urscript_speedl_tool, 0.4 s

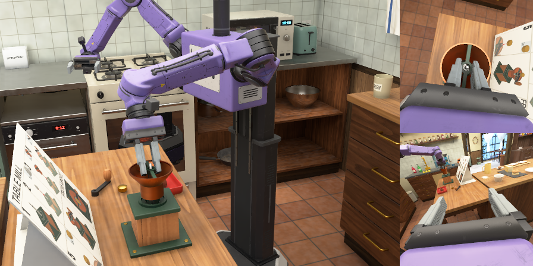R -476 408 1768, 7 7 -99, -100 -1 -7, 94. L -127 465 962, 18 81 -56, -95 0 -31, 23. Base. Camera 650, -1 36 93, 100 2 0

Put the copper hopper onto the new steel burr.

speedl(in_tool([0.000, 0.000, 0.000, 0.00, 0.00, 0.00]), a=5) # right
rq_move(0) # right
speedl(in_tool([-0.021, 0.000, 0.028, 0.00, 0.00, 0.00]), a=5) # left
rq_move(254) # left
set_base([0.000, 0.000, 0.000])
